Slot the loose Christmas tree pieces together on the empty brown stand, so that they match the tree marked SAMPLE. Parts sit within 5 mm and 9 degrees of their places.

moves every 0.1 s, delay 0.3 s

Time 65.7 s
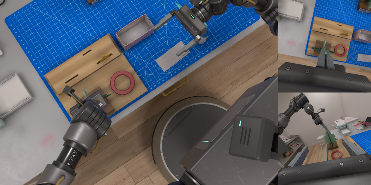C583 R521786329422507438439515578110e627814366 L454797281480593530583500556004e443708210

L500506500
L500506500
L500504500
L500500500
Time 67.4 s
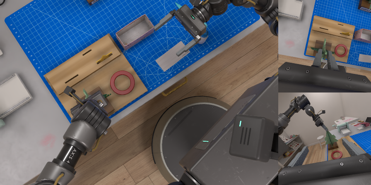C583 R521786329422507438439515578110e627814366 L454800281480593530583500556018e442710211

R477529484510504487500 L498457481501507500503
R475533482511505486500 L485469480503512500500
R474533482511505485500 L473485482504517500500e497516447
R474534483511505485500 L465496483504520500500
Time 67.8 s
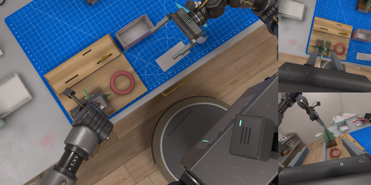C583 R516793326422519441442515580110e619813367 L455789277481593531584500554044e445704200

R474533484512505485500 L464499484504521501500
R476533483512505485500e453482504 L466499484505521501500
R477532483511504485500e453473507 L467499484505520501500
R477532484511504485500e453467508 L466499484505520500500
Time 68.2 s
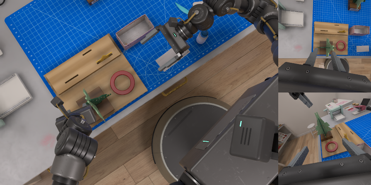C583 R505806319424542450451513586110e603811368 L445782270489591539594498533044e444712181

R477532484511505485500e448465503 L466499484505520501500
R476533484512505485500e445464497 L465499484505521501500
R476534484511505485500e444464491 L466499483505521501500
R475538486511504486500e447472483 L466498483505521501500
